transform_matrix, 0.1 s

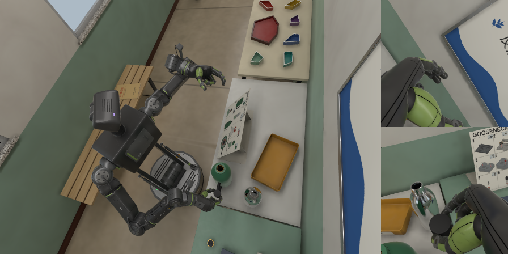R 546 2 285, 16 67 -72, 97 -24 -1, 20, tips 15 23 124, 16 70 125, 6 45 62, -10 42 56, -22 42 51. L 376 356 659, 84 -54 -8, -50 -82 27, 75, tips 15 -2 125, 24 -92 125, 6 -92 125, -10 -40 66, -21 -39 60. Base. Camera 701 -77 1327, -40 28 -87, 83 52 -21
right matrix: 0.176 0.972 0.156 0.546 0.703 -0.235 0.671 0.002 0.689 -0.008 -0.725 0.285; gripper: 0.020; thumb: 0.015 0.023 0.124; index: 0.016 0.070 0.125; middle: 0.006 0.045 0.062; ring: -0.010 0.042 0.056; little: -0.022 0.042 0.051
left matrix: 0.212 -0.503 0.838 0.376 0.181 -0.823 -0.539 0.356 0.960 0.266 -0.084 0.659; gripper: 0.075; thumb: 0.015 -0.002 0.125; index: 0.024 -0.092 0.125; middle: 0.006 -0.092 0.125; ring: -0.010 -0.040 0.066; little: -0.021 -0.039 0.060
base: 0.000 0.000 0.000

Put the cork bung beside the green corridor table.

right matrix: 0.227 0.950 0.213 0.559 0.691 -0.311 0.652 -0.027 0.686 -0.001 -0.727 0.243; gripper: 0.005; thumb: 0.017 0.037 0.121; index: 0.017 0.056 0.122; little: -0.021 0.041 0.052
left matrix: 0.212 -0.503 0.838 0.376 0.182 -0.822 -0.540 0.356 0.960 0.267 -0.083 0.658; thumb: 0.015 -0.001 0.125; middle: 0.006 -0.091 0.125; ring: -0.010 -0.041 0.066
